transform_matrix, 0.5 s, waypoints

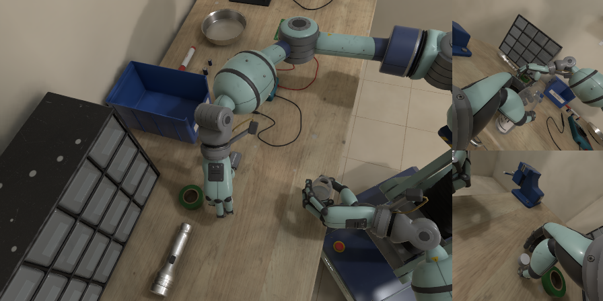R 628 -232 26, 0 0 -100, 49 87 0, 42, tips 15 19 125, 24 75 126, 6 75 125, -10 40 66. L 440 -150 78, 0 -95 -31, -100 0 -1, 18, tips 16 -29 124, 25 -61 124, 7 -63 124, -10 -43 56. Camera 671 58 771, -11 -48 -87, -90 42 -12
right matrix: -0.871 0.491 0.004 0.628 0.491 0.871 -0.001 -0.232 -0.004 0.001 -1.000 0.026; gripper: 0.042; thumb: 0.015 0.019 0.125; index: 0.024 0.075 0.126; middle: 0.006 0.075 0.125; ring: -0.010 0.040 0.066
left matrix: -0.007 -1.000 -0.001 0.440 -0.307 0.003 -0.952 -0.150 0.952 -0.006 -0.307 0.078; gripper: 0.018; thumb: 0.016 -0.029 0.124; index: 0.025 -0.061 0.124; middle: 0.007 -0.063 0.124; ring: -0.010 -0.043 0.056

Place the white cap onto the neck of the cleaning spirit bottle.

right matrix: -0.871 0.491 0.003 0.629 0.491 0.871 -0.001 -0.232 -0.003 0.001 -1.000 0.012
left matrix: 0.001 -1.000 -0.003 0.440 -0.302 0.002 -0.953 -0.151 0.953 0.002 -0.302 0.074; gripper: 0.003; thumb: 0.016 -0.048 0.118; index: 0.024 -0.056 0.123; middle: 0.006 -0.050 0.117; ring: -0.010 -0.042 0.056
